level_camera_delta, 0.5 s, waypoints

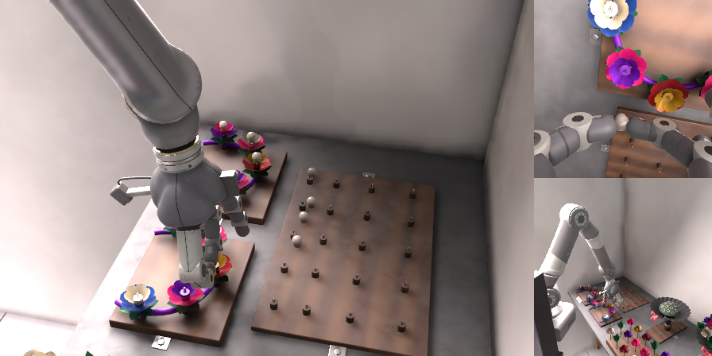R -80 657 648, 16 98 -10, 12 8 99, 9, tips 0 -19 157, 30 97 176, 0 13 160, -30 96 176. Base. Camera 1565, 0 61 79, 100 0 0

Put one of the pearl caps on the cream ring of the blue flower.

R415509493506462518491t500503498i500499500m500495498r500499500 B500500500
